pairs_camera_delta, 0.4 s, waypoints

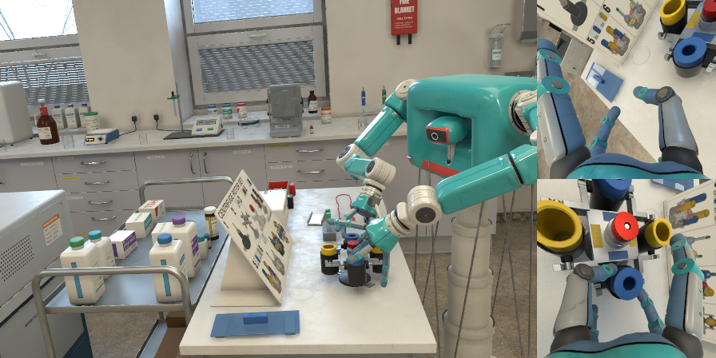R 246 171 1441, -41 90 -15, -63 -17 76, 40, tips 0 -26 123, 76 0 122, 0 28 123, -77 0 121. L 204 183 1183, -63 58 51, 43 -28 86, 30, tips 0 22 123, 96 0 108, 0 -22 123, -96 0 109. Base. Camera 679, -8 -96 -28

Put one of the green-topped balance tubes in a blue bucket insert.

R: position x=-3 y=-12 z=-1 rotation rx=+0.4 ry=-0.1 rz=+0.2 grip=+6 thumb thumb_x=+0 thumb_y=-1 thumb_z=+0 index index_x=+15 index_y=+0 index_z=-9 middle middle_x=+0 middle_y=+1 middle_z=+0 ring ring_x=-14 ring_y=+0 ring_z=-8 | L: position x=+9 y=-19 z=+26 rotation rx=-0.1 ry=+0.6 rz=-0.3 grip=+1 thumb thumb_x=+0 thumb_y=+0 thumb_z=+0 index index_x=+0 index_y=+0 index_z=+0 middle middle_x=+0 middle_y=-1 middle_z=+0 ring ring_x=+0 ring_y=+0 ring_z=+0 | base forward=+1 left=+0 turn_left=+0.0
